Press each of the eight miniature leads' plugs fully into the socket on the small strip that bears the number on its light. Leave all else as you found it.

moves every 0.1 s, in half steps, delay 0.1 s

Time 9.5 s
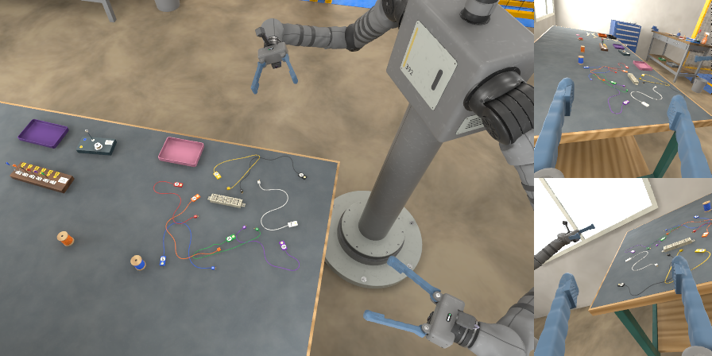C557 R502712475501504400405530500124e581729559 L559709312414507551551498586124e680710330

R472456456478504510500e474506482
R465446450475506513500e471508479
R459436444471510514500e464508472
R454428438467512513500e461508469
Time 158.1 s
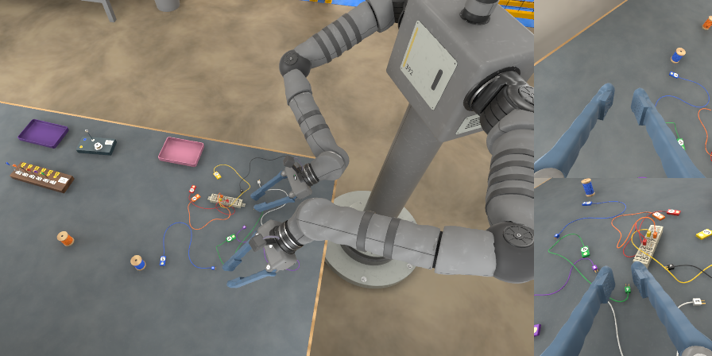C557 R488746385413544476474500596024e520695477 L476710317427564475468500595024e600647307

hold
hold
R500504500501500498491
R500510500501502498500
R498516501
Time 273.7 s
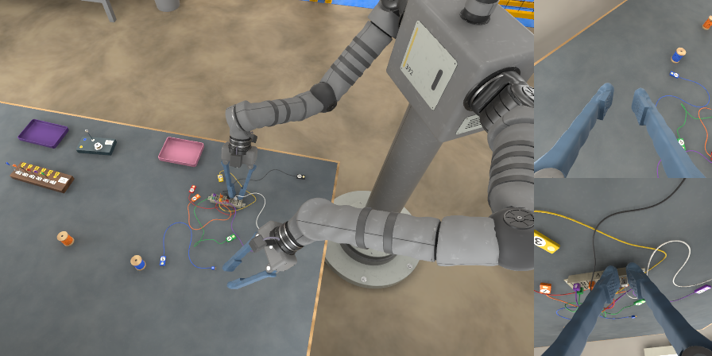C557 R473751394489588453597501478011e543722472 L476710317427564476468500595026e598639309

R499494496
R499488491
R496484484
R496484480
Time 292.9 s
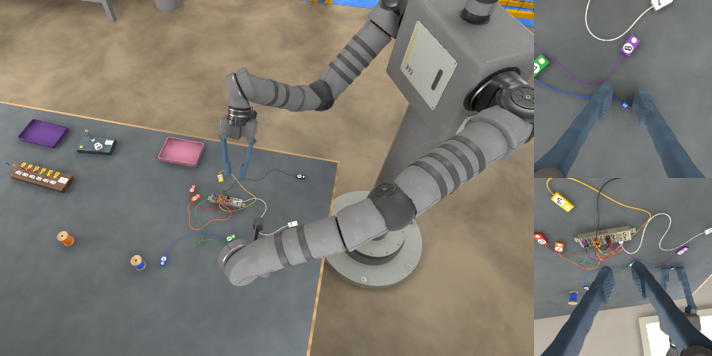C557 R474727398488583445598499478024e541719470 L495752344516591537592500460028e562667338

L499470498498454501500
L496474499498436501500
L496484499498424501500
L494490498498422501500e564470434
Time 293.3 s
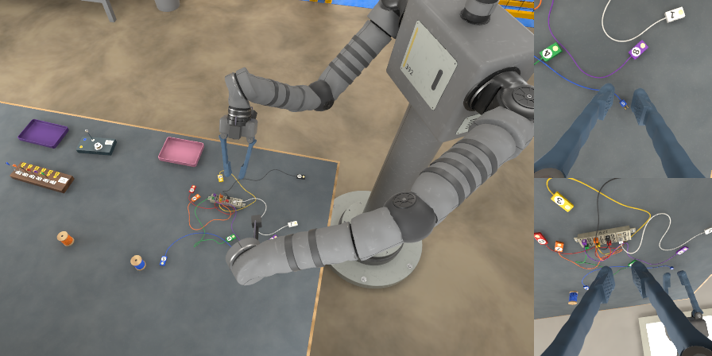C557 R474727398488583445598499479024e541719470 L494748343504592538599500489024e572661326

L497494497498420499500
L495498496498422499500
L497502495498436499500
L497502497498456499500
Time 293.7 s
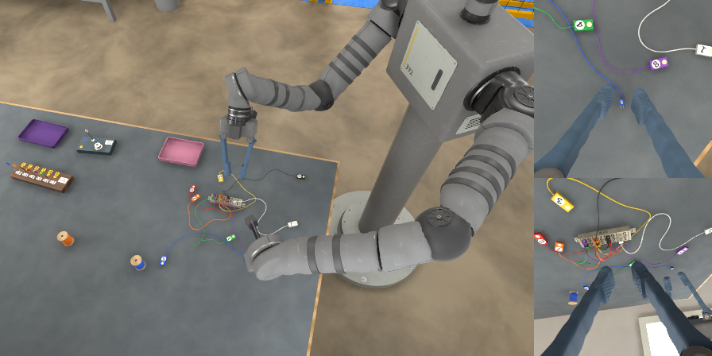C557 R474727398488583445598499479024e541719470 L493747343486593534593500537024e581656317

L498502499500476500500
hold
hold
hold
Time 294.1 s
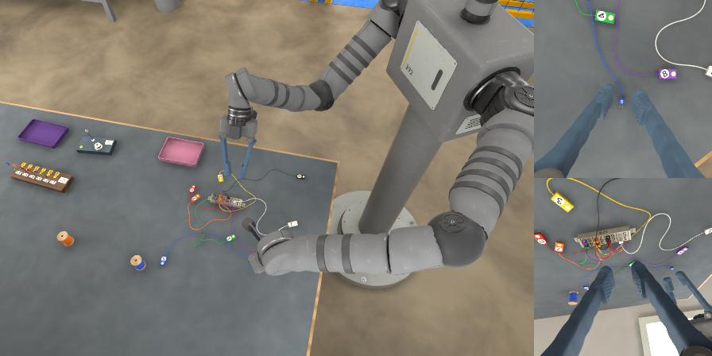C557 R474727398488583445598499478024e541719470 L493747343481593531586500551024e583656316

L502506501500500500503
L502512501498500499503
L502520501498500499503
L502524501501500498503
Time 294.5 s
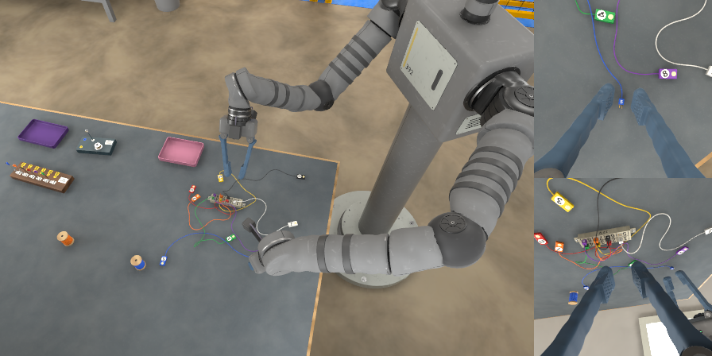C557 R474727398488583445598499478024e541719470 L493749343482593531586501551024e582657316

L502526501
L502524501
L500520500
L502518501
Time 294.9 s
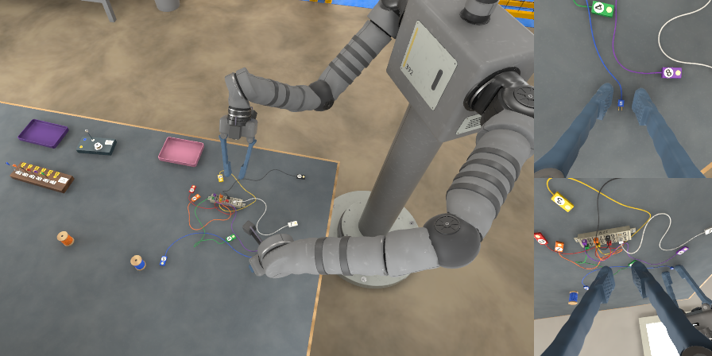C557 R474727398488583445598499478024e541719470 L493753343482593531586499551027e581659317

hold
L502512501
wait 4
L502512501500500500490
L502512501500500500490
L502512501500500500490
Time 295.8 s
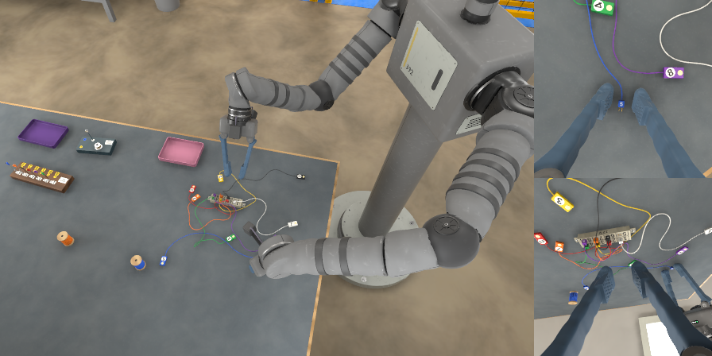C557 R474727398488583445598499478024e541719470 L493753343482593531586500551026e582659317

hold
L499512502500500500489
hold
hold
hold
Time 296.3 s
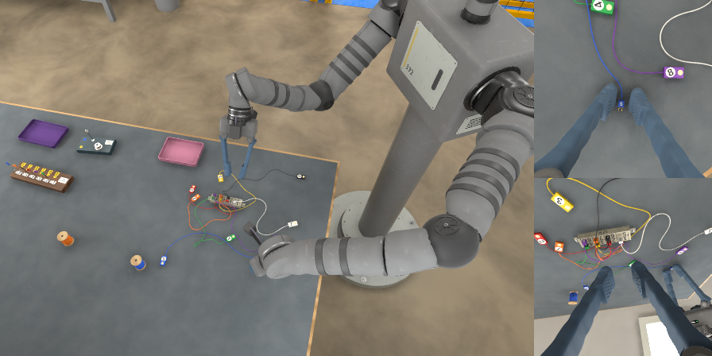C557 R474727398488583445598499478024e541719470 L493754343482593531586500551014e581660317

L502508501
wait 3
L500500500
L502490501
L514486508500492500500
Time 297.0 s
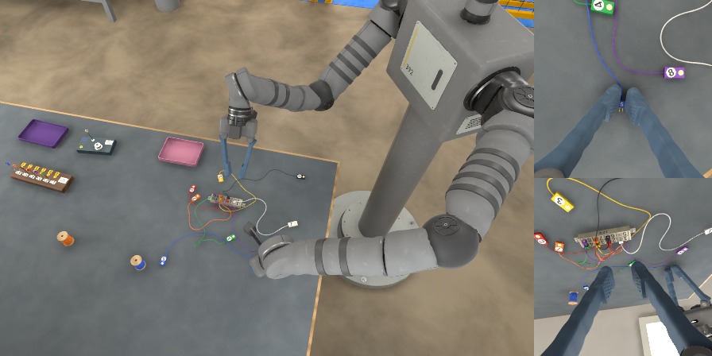C557 R474727398488583445598499478024e541719470 L493754343482593531586500551007e582659317

L531484516500484500500
L555492519500480500500
L565496512500486500500
L548500494500512500500
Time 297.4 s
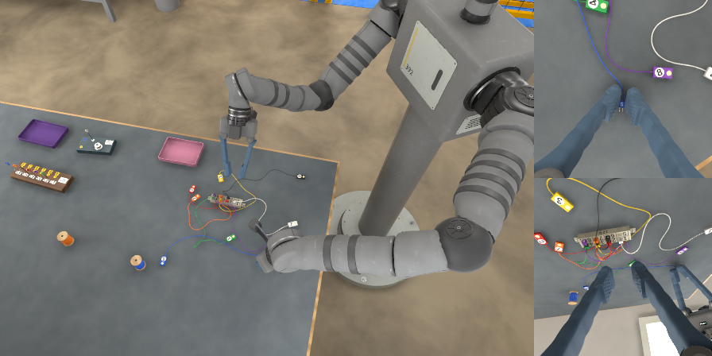C557 R474727398489583445598499479024e541719470 L500752345479594529581500558007e590655311

L518500476501540498500
L494502473501558498500
L484500478502564499500
L480498483502564501500
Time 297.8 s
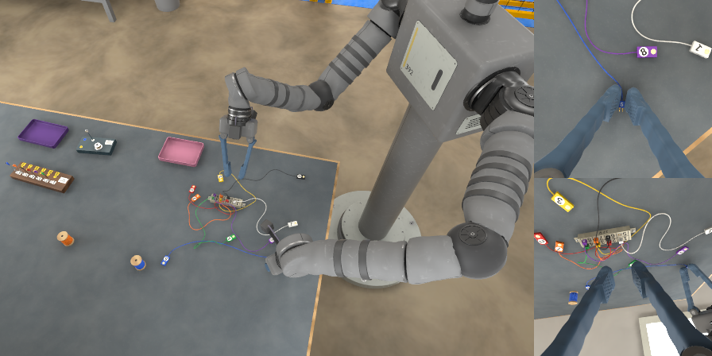C557 R474727398488583445598499478024e541719470 L503752342487594533593500537007e587658313

L481500486500564500500
L483500488500566500500
L484502491498566499500
L483502493498566499500
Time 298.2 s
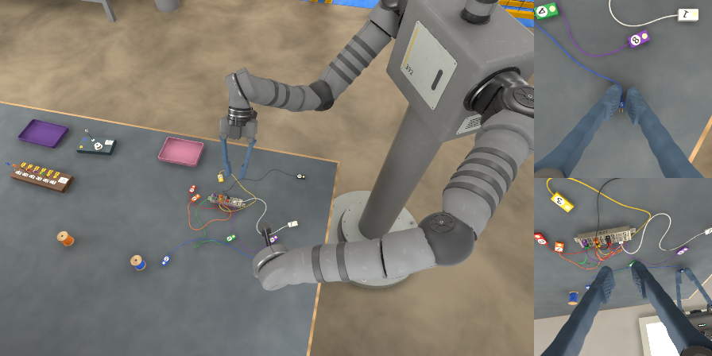C557 R474727398488583445598499478024e541719470 L500752339501593536600500497007e575661322

L484500497500562500500
L488500498500552500500
L490498499500536500500
L494500498498520501500
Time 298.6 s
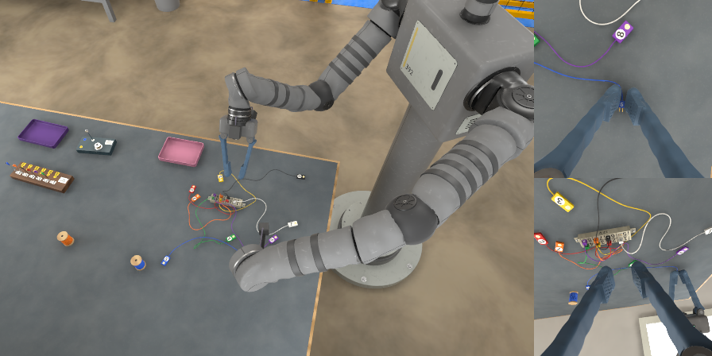C557 R474727398488583445598499478024e541719470 L497752338514593534593500462007e565664333

hold
hold
hold
L500500500500500500523
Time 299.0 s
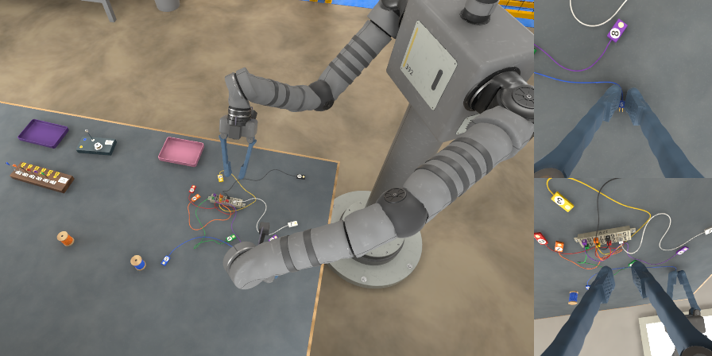C557 R474727398488583445598499478024e541719470 L497752338515593532590500457007e564664334

hold
hold
hold
hold
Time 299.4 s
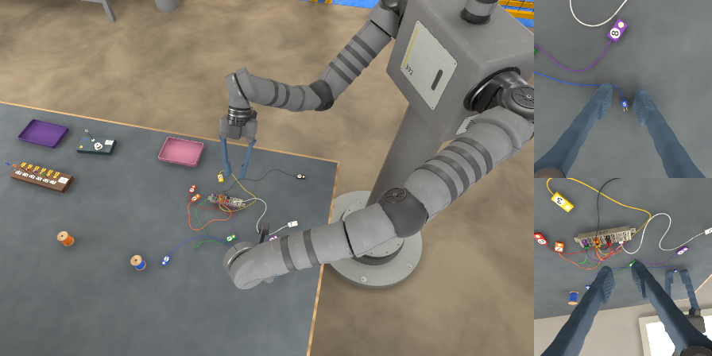C557 R474727398488583445598499478024e541719470 L497752338515593532590500457030e564664334

hold
hold
hold
R501500498496512493512 L499480496496496499500
R502500499491524483500 L497458491490486497500
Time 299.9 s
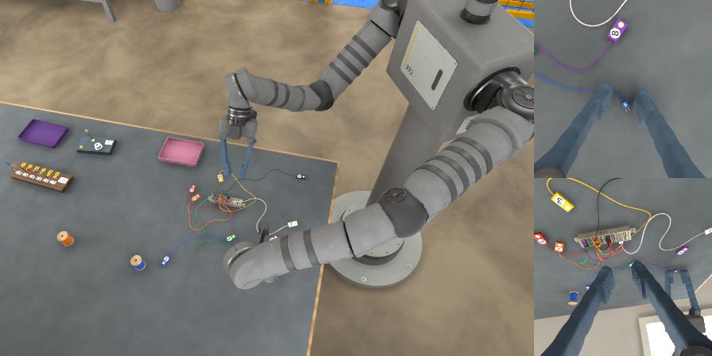C557 R474727398488583445597498477024e541719470 L497751338516594532590499457030e565664334

R506500495483542468500 L493440481476466497500
R506500494479554458500e512512502 L491438474463446497500e523418473
R507500490478560449500e512512502 L489440467458432502500
R508502488476560447500e513512500 L488442463458426506500
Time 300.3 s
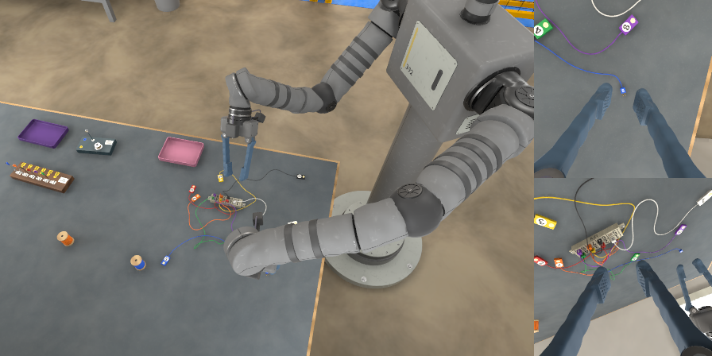C557 R475727397490578439582472450036e543721470 L495740334510598516599493486030e568650329

R510502482477558445500e511512505 L489448461462424516500
R510502480478556443500e512510502 L487452460466422521500e544452465
R509502478478556441500e506508506 L487454460472422529500e550466461
R511504472479554439500e509508505 L485454460479424535500
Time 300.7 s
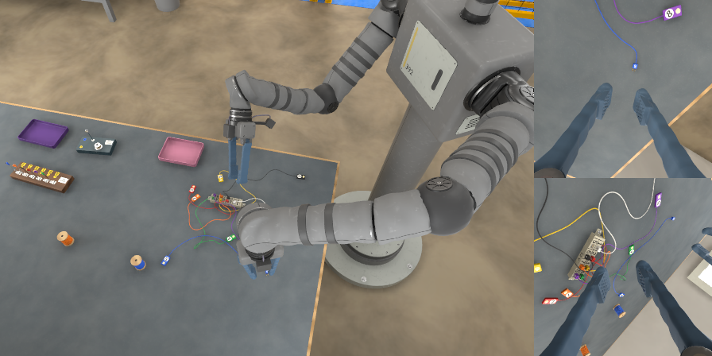C557 R476727393493572431544440433036e545723470 L493731327495600495594506534030e576641323

R512504468479552437500e511508499 L485454460485424542500
R515504463482550436500e508506502 L487456460492426546500
R516506455482550434500e507504498 L489458459501428551500
R518506449482548434500e503504503 L489458459508432555500
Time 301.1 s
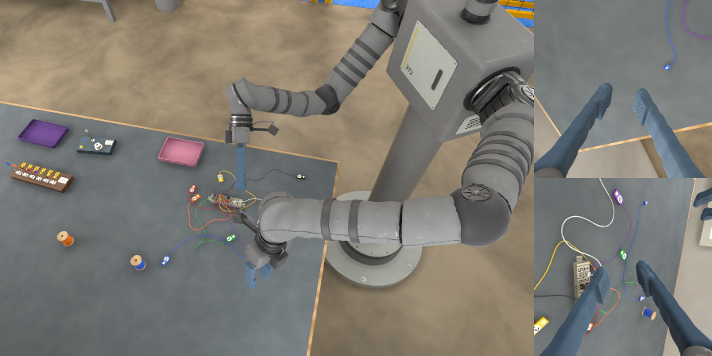C557 R479728387498565424494424435036e546723470 L491723319473594481563532571030e587636316

R520506441483546432500e506502494 L491458462516434557500
R522508434484544430500e504500493 L491460462524438558500
R528508421486542429500e501496490 L493462462531442557500
R531510411489540428500e500492485 L495464463537446557500
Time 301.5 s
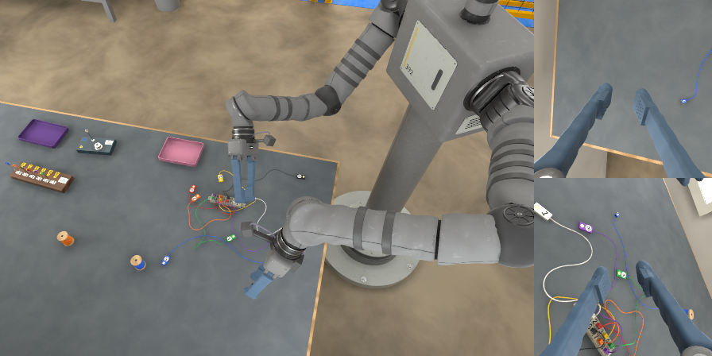C557 R483730374503558418444433451036e547723469 L489716312449583477517536592030e601639308

R536510396489538428500e496486480 L493466467543450557500
R539514384489536428500e490480478 L495470467548456556500
R541520379492534431500e484472476 L497476474542468546500
R541526381493532435500e484466470 L499484483532478533500
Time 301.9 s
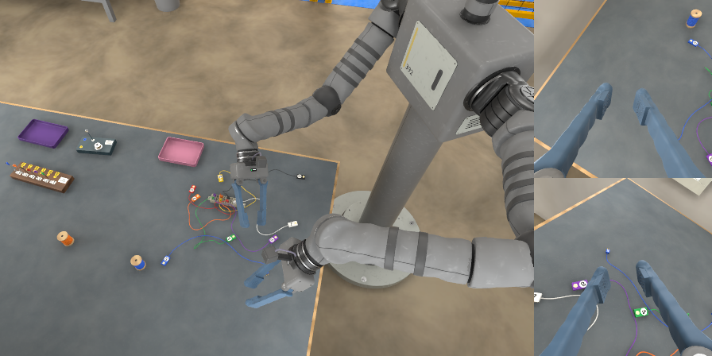C557 R490732354508550414411465471036e545719465 L488710306430568481482509598030e614648302

R539540386494528438500e489462459 L499492491
R536552396495524442500e491456453 L499498496506496506500
R527556427496516459500e495464463
R514552460e499478477 L500500500
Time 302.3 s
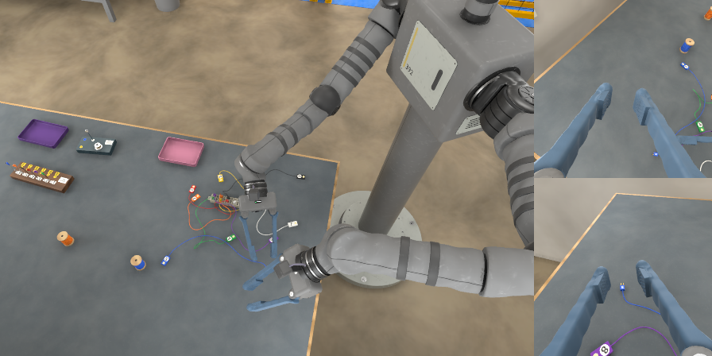C557 R497741335513544411401499485036e543711457 L488709305426565482477500597030e617650301

R505534485
hold
hold
hold
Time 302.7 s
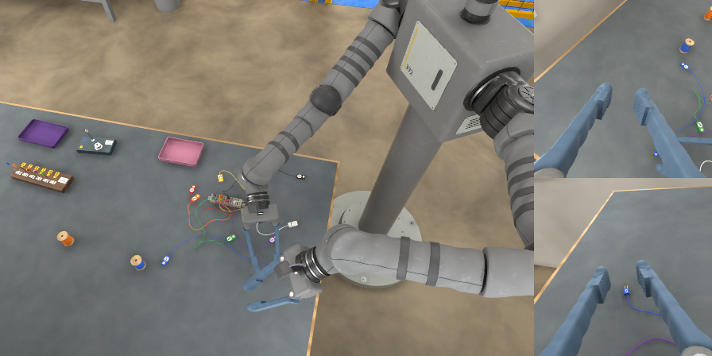C557 R497745333512543411401501487036e543710455 L488709305426565482477500597030e617650301

R500506500501502502479
R500512500
R502520501
R502526501
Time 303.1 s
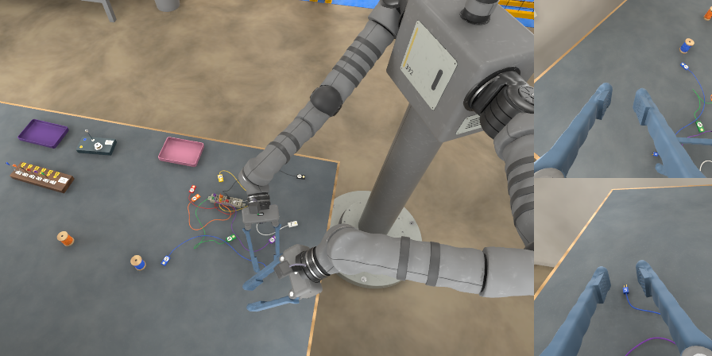C557 R497747334511544411401500488036e543710455 L488709305426565482477500597030e617650301

R502526501500502500500
R502524501
R502522501
R500518500
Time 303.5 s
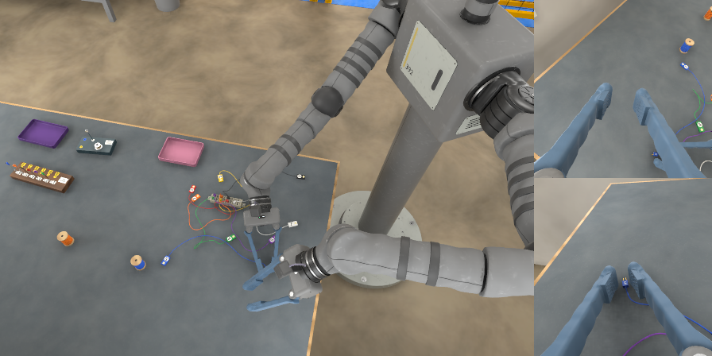C557 R498751334510544411401500488015e544711455 L488709305426565482477500597030e617650301

R500512500
hold
hold
R499510502502500501493
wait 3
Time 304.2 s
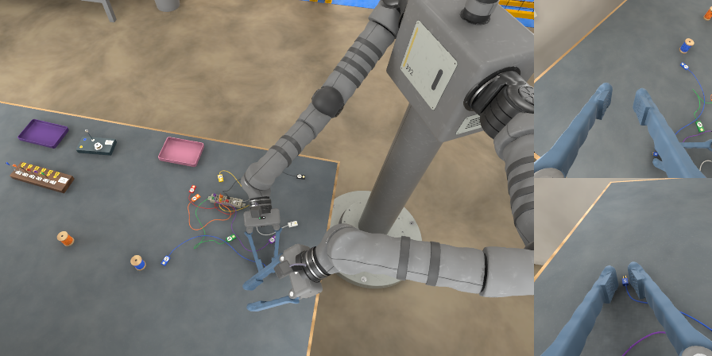C557 R498752334510544411401500488015e544711455 L488709305426565482477501597030e617650301

hold
R498510501502500501497
hold
hold
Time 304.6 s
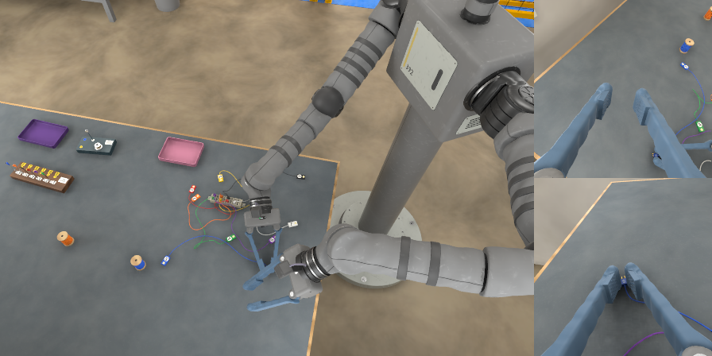C557 R498752334511544411401500488007e544711455 L488709305426565482477501597030e617650301

R497488503
R494462505
R486424512501500504500
R480404519501496509500
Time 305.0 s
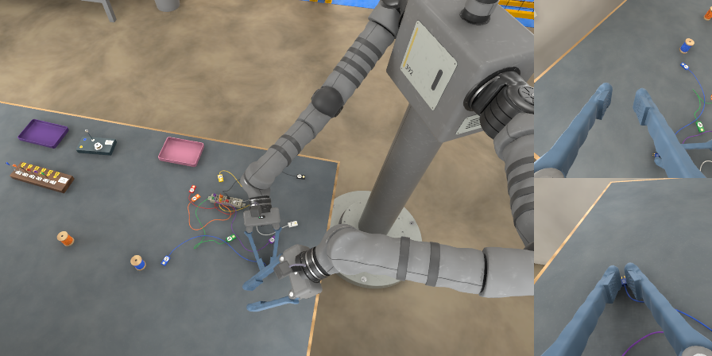C557 R497748334511544411401500488006e543712457 L488709305426565482477500597030e617650301

R473406527502492520500
R471420533505486531500
R471438535505484539500
R471448533506482542500
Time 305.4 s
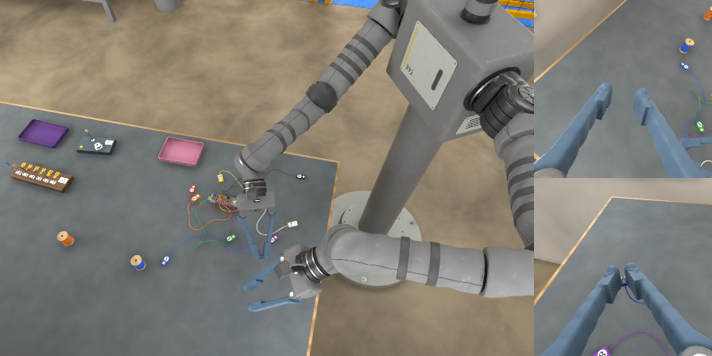C557 R492732339509548412403486483006e538710462 L488709305426565482477500597030e617650301

R473460534507482540500
R475464534507480540500
R475470534507480538500
R476472532507480538500
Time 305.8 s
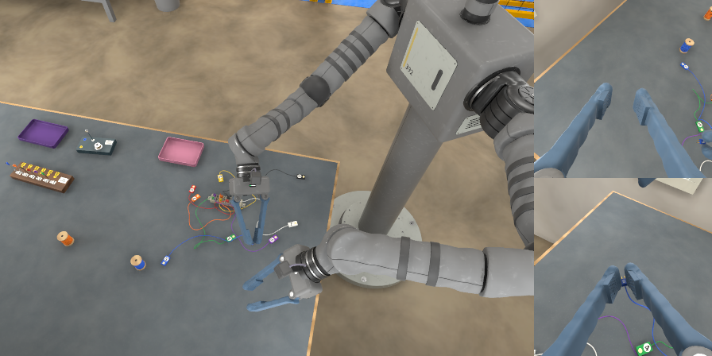C557 R487724345506553415412462471006e533707466 L488709305426565482477500597030e617650301

R478476531509480538500
R480480532509478538500
R480484532509478538500
R482486530510476536500
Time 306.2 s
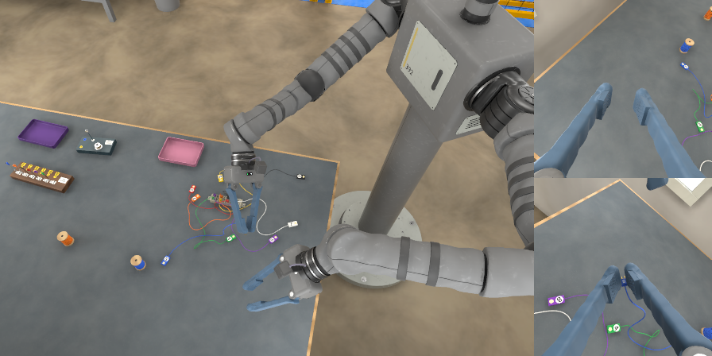C557 R483720351503558419428445458006e529705469 L488709305426565482477500597030e617650301

R482488530510476536500
R484490531510476536500
R485492529510476536500
R487494529510476535500
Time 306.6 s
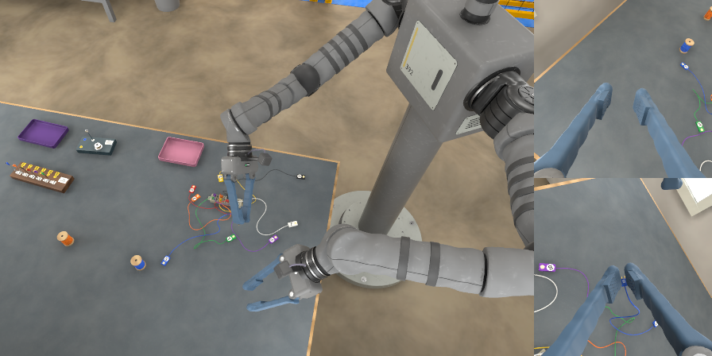C557 R480718357500563423450433445006e526702473 L488709305426565482477500597030e617650301

R487494528510474535500
R487496528511474533500
R489498530513474533500
R489500528513474533500
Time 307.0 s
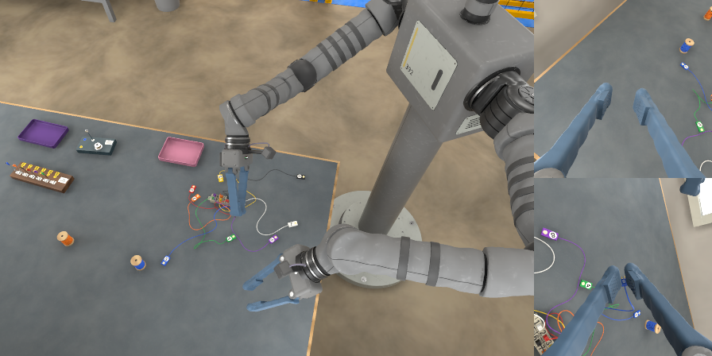C557 R478717362498568427475429434006e523700475 L488709305426565482477500597030e617650301

R491502529513472533500
R489502528513472531500
R491504529513470531500
R492504527513470531500
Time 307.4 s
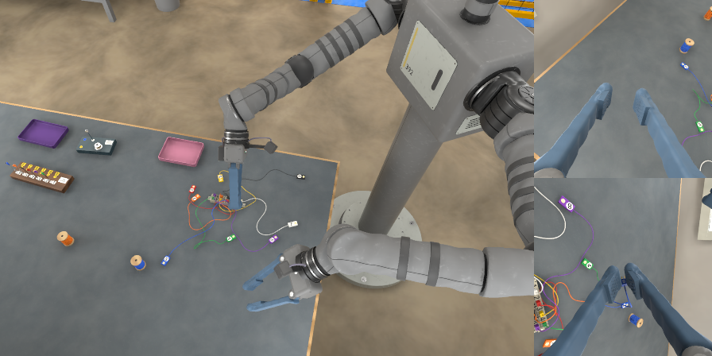C557 R476717367495573432502432427006e521698478 L488709305426565482477500597030e617650301

R493506529514470529500
R493506529513470527500
R494510527513468527500
R494510527513468527500
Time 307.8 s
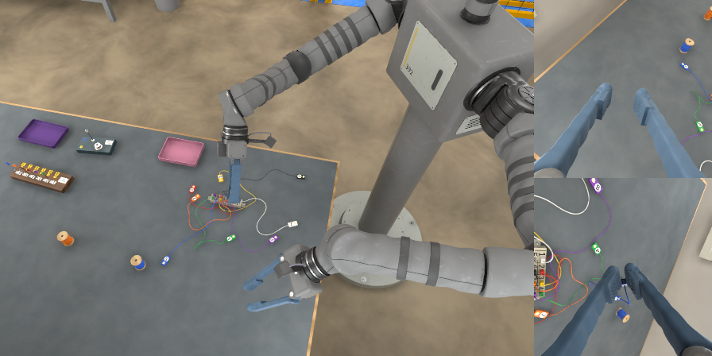C557 R475718373494577437529441425006e520697481 L488709305426565482477500597030e617650301

R495512530515468527500
R495512530515468527500
R496514528515466526500
R496516528516466524500
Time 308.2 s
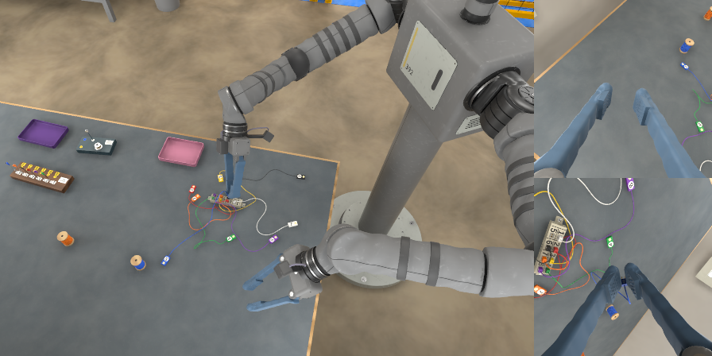C557 R474720378492581442553455429006e519696483 L488709305426565482477500597030e617650301

R497518530516466524500
R499520531516466524500
R499522529514464523500
R499524529514464521500
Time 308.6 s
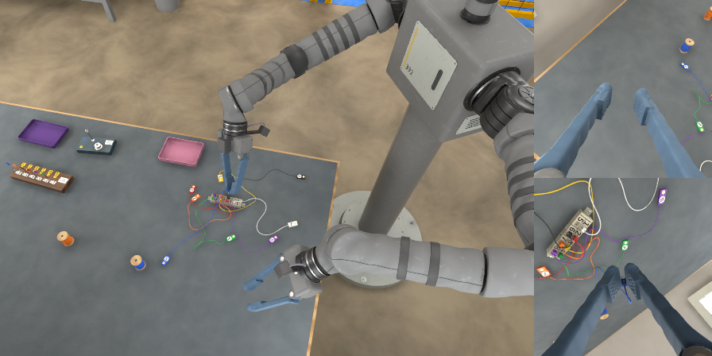C557 R473724383491585449574471439006e518696486 L488709305426565482477500597030e617650301

R500528529514464521500
R499532529517464520500
R500536529515464519500
R500540527516464517500
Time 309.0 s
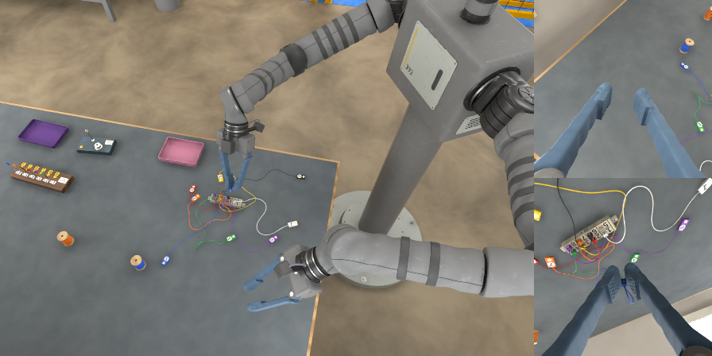C557 R473729388491589455589487456006e518697488 L488709305426565482477500597030e617650301

R500554527514466517500
R501566523512468514500
R501566517508480509500
R500554506
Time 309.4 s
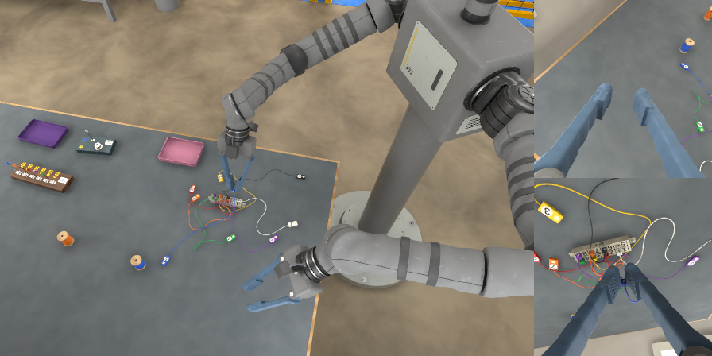C557 R473739393491591460597499475006e519700490 L488709305426565482477500597030e617650301

R500532500501498502500
R501516498
hold
hold
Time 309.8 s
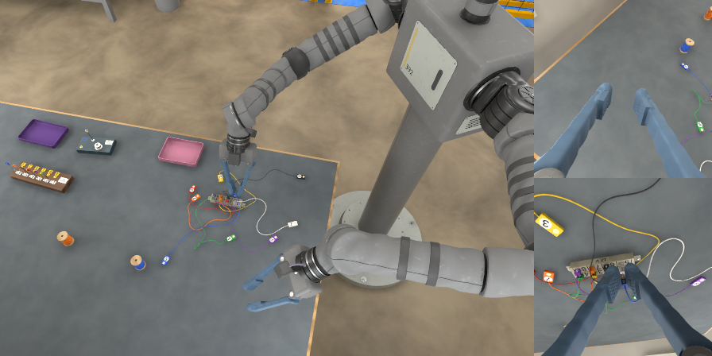C557 R473745393490591461597501477006e520702490 L488709305426565482477500597030e617650301

hold
R499510504494500500500
R498522506489500501500
R498526506
R499522502
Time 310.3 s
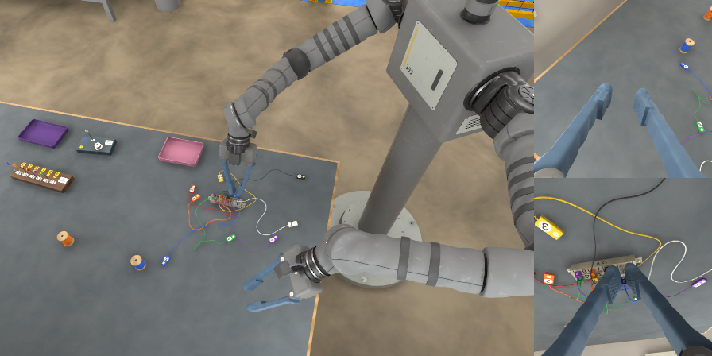C557 R473747394490590457597500477006e522705493 L488709305426565482477500597030e617650301

R500516500
R500514500
R500510500
R500508500
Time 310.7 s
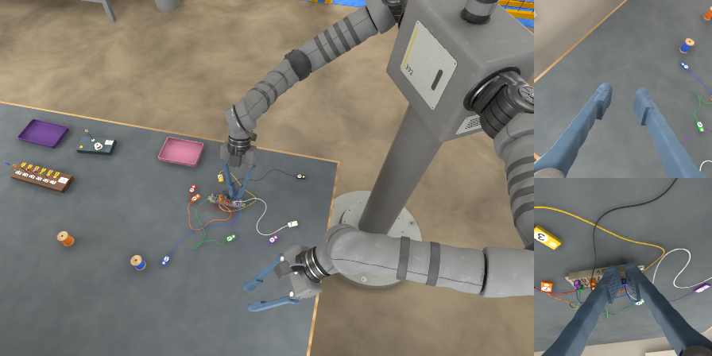C557 R473750394490589456597500477006e522706493 L488709305426565482477500597030e617650301

R500506500
R500506500
R500506500
R502508501
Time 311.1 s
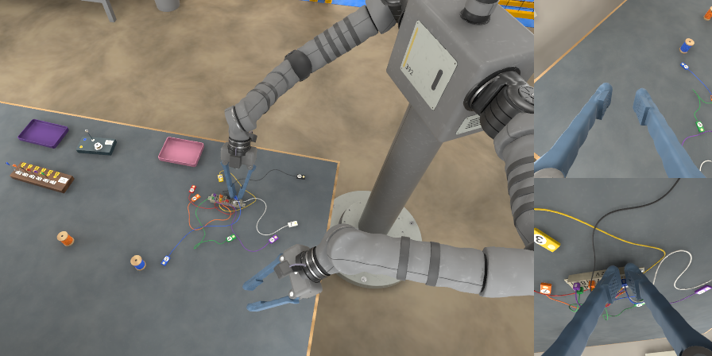C557 R473751394490589456597500477006e523707493 L488709305426565482477500597030e617650301

R500506500500500500500
hold
hold
R502506501
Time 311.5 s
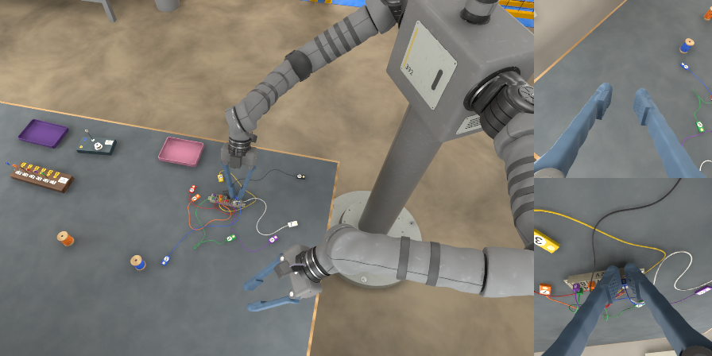C557 R473751394490589456597500477006e523707493 L488709305426565482477500597030e617650301

hold
R502508501
hold
hold
R502506501
hold
hold
R502510501
R502512501
hold
R504512501
hold
hold
hold
R500500500500500500500
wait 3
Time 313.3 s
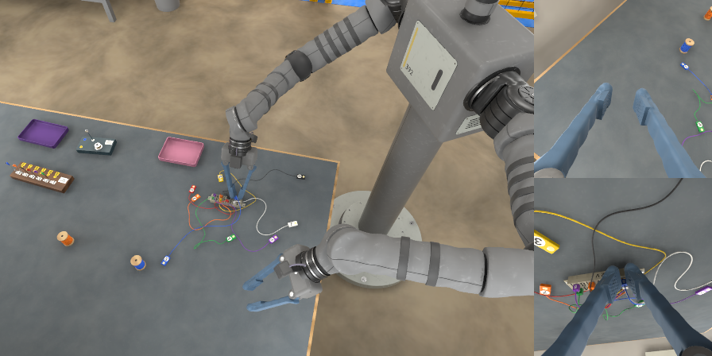C557 R473751394489589455597500477006e523707494 L488709305426565482477500597030e617650301

R500500500500500500504
hold
hold
hold
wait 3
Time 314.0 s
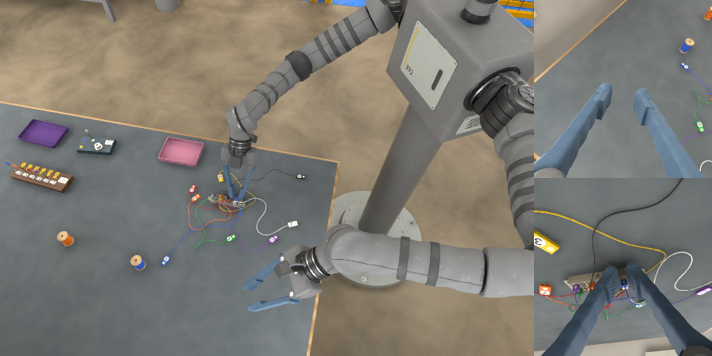C557 R473751394489589455597500477011e523707494 L488709305426565482477500597030e617650301

hold
R499490498502500499500
R498482493
R496474484
R494476479
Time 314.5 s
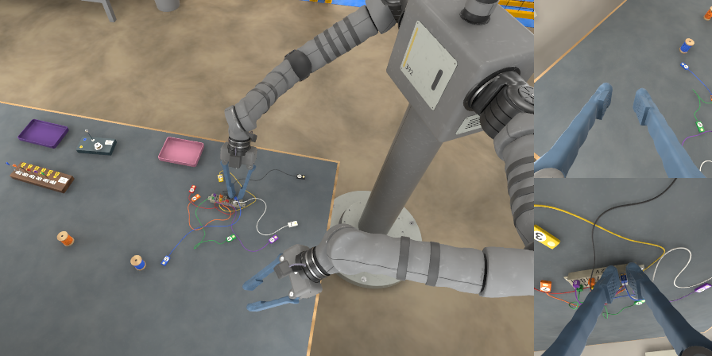C557 R473749393490589456597500477011e522705492 L488709305426565482477501597030e617650301

R494484479
R495494482
hold
hold
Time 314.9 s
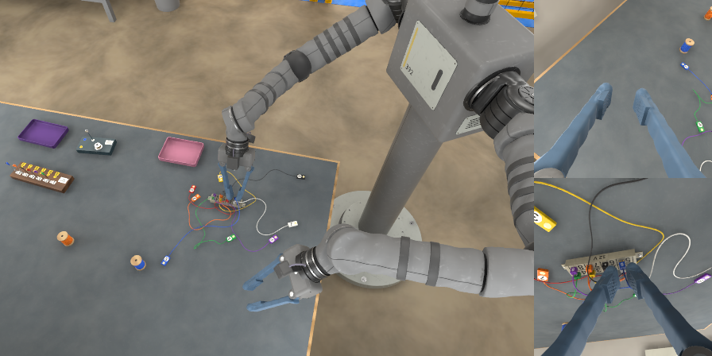C557 R472747390490589457597500477011e521703488 L488709305426565482477501597030e617650301

hold
R499500498500500500497
hold
R499500498
hold
